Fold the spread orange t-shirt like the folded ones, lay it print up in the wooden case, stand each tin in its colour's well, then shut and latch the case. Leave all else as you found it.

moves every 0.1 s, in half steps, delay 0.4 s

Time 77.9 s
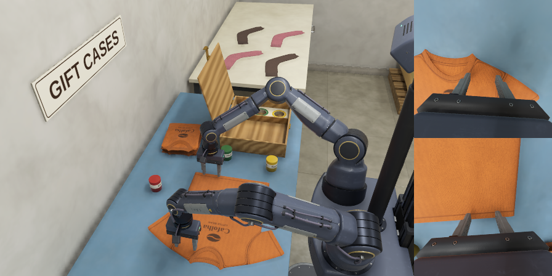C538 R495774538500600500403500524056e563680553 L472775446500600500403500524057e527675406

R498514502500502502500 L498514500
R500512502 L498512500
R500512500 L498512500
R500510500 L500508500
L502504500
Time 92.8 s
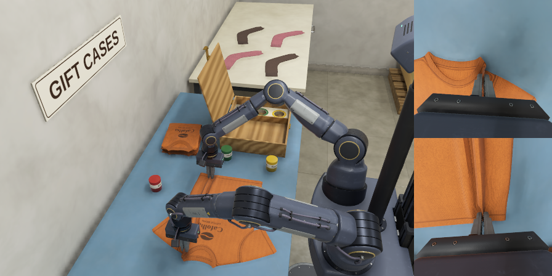C538 R494779539500600500403500525004e562683553 L471779446500600500403500524004e525679407

R496452500502500506500 L496454500502500506500
R496452502502500504500 L496454502502500506500
R496454502502500504500 L494454502
R496454502500500506500 L494452502500500506500
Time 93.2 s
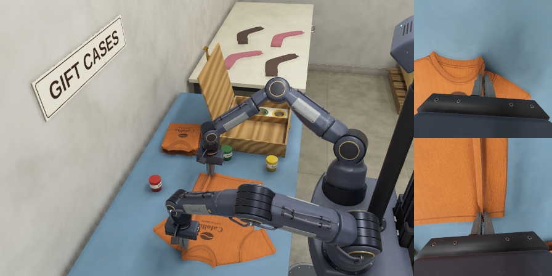C538 R494774539498600501403498525004e563680553 L471774446498600500403498524004e527676407

R494452502500500506500 L494452500502502506500
R494454502502500506500 L494454502502502508500
R490454502504500508500 L490454502502500508500
R490454502504500508500 L490454502502500508500
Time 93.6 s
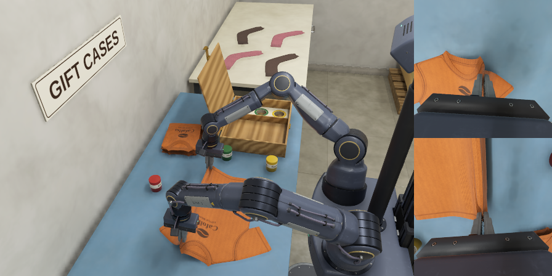C538 R493762540494600502403493524004e568672553 L469763446494600501403494524004e531668405

R490454502502500508500 L488454502502500508500
R488454504502500510500 L488454504502500508500
R486452504502500510500 L486452504502500510500
R486454504502500508500 L486454504502500510500
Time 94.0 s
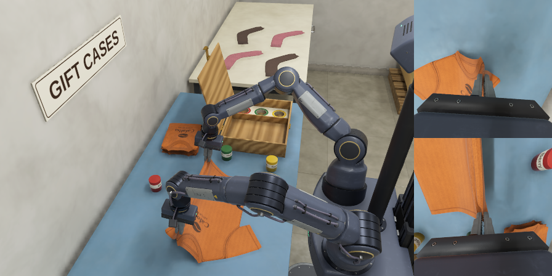C538 R491752540488599503404488524004e571668552 L467752447489599502404488525004e534664404

R484454504502500508500 L484454504502500508500
R484456504502500508500 L484456504502500508500
R484454506502500510500 L484456504504500508500
R484454506504500510500 L482454504504500510500
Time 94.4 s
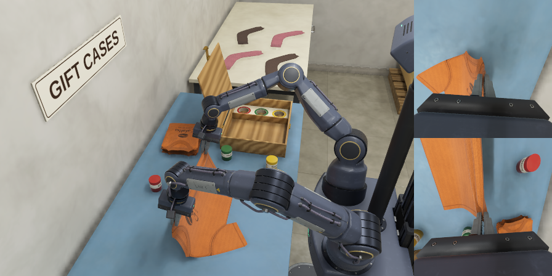C538 R488741541482598504405481524004e573664551 L464742448482598504405482525004e537660404

R482454504504500508500 L482454506502500510500
R480456504502500508500e498500498 L482456506502500508500
R480458506502500510500 L482458504502500508500
R480458508502500510500 L480456506502500510500
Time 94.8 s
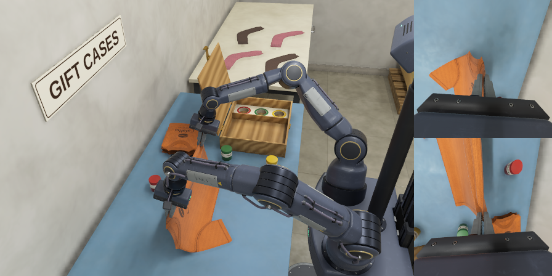C538 R484733542477597505406476523004e574662550 L461733448477597506406477524004e538659404

R480456504504500510500 L480456506502500512500
R478456506504500512500 L478456506502500512500
R476456506504500512500 L476458506504500512500
R476458506502500512500 L474460506504500510500
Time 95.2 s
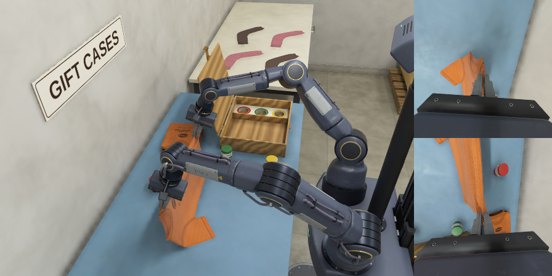C538 R479722543470595507408469523004e574661548 L456722450470595507408470524004e540657405

R474460506502500510500 L472460506502500510500
R474460508504500510500 L474460508502500512500
R472460508504500512500 L474460508504500512500
R474464508502502512500 L474462506504500510500
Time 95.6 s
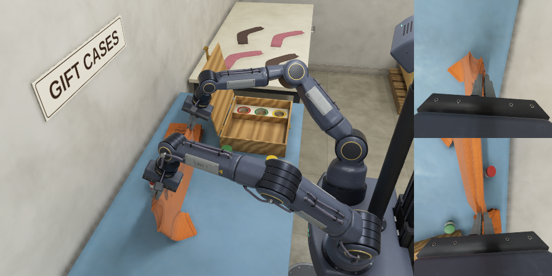C538 R475713544463593509410462522004e574660547 L451713451464593509410463523004e540656406

R476470506502500510500 L476468506502500508500
R482474504502500508500 L480476506502500508500
R488482504 L488482504
R494492502502500502500 L496490502500500504500
